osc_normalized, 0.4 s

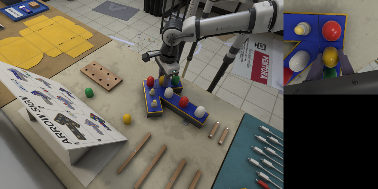R 616 2 60, 0 0 -100, -48 -88 0, 33. Base. Camera 1030 203 548, -48 -36 -80, -64 77 4

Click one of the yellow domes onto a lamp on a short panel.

[-0.001, 0.001, -0.009, 0.002, -0.007, 0.002, 0.22, 0.000, 0.000, 0.000]
